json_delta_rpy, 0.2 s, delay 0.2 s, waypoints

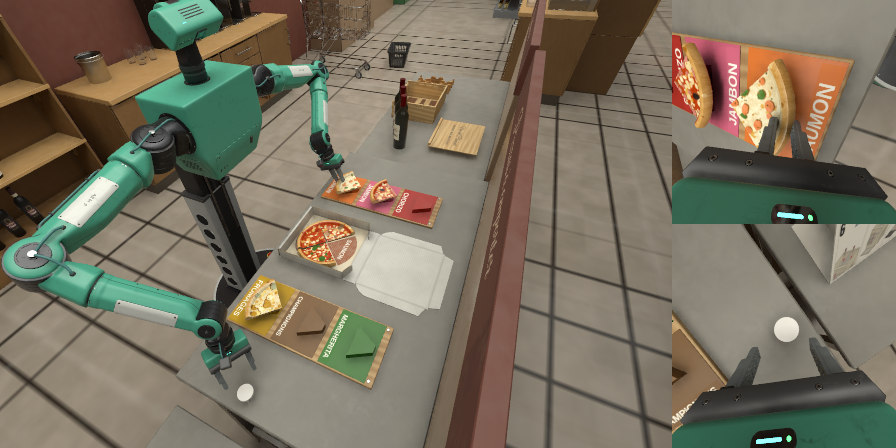R 491 -581 79, 25 -20 -95, -45 -89 7, 73. L 366 337 53, 42 1 -91, -91 1 -42, 20. Base. Camera 916 -741 984, -34 62 -71, 90 43 -5

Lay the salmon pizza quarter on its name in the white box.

{"right": {"position": {"x": 4.3, "y": -9.0, "z": -12.0}, "rotation": {"roll": 2.5, "pitch": -3.8, "yaw": -12.3}, "grip": 0.70}, "left": {"position": {"x": 0.0, "y": 0.0, "z": 2.0}, "rotation": {"roll": -0.2, "pitch": -0.2, "yaw": 0.0}, "grip": 0.17}, "base": {"forward": 0.3, "left": 0.1, "turn_left": 0.0}}
